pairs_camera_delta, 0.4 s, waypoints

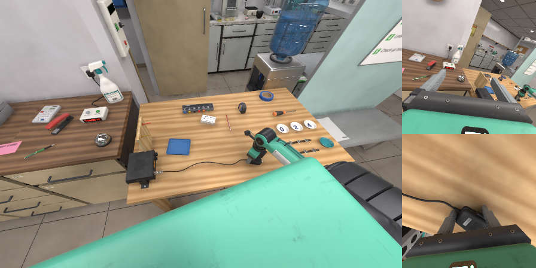R 296 140 791, -1 60 80, 72 -55 42, 62. L -682 179 251, 22 -73 64, 96 4 -29, 110. Base. Head -20 53. Camera 1531, 0 -60 -80

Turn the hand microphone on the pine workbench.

R: position x=+0 y=-1 z=+0 | L: position x=+0 y=+0 z=+0 rotation rx=+0.1 ry=+0.0 rz=+0.0 | base forward=+0 left=+0 turn_left=+0.0
